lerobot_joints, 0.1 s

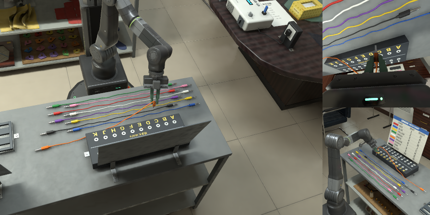R joints -29 19 84 -23 57 53, 578 132 127, 47 -12 -88, 25 97 0, 13. Torso joints 227. Base. Camera 1375 -250 1232, -54 29 -79, 33 94 12
{"j1.pos": -28.8, "j2.pos": 19.1, "j3.pos": 84.3, "j4.pos": -23.3, "j5.pos": 57.0, "j6.pos": 52.8, "grip.pos": 12, "t1.pos": 226.9, "forward.pos": 0.0, "left.pos": 0.0, "turn_left.pos": 0.0}

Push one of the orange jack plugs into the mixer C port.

{"j1.pos": -27.8, "j2.pos": 18.0, "j3.pos": 89.2, "j4.pos": -28.3, "j5.pos": 46.3, "j6.pos": 51.2, "grip.pos": 0, "t1.pos": 226.9, "forward.pos": -0.1, "left.pos": 0.0, "turn_left.pos": 0.0}
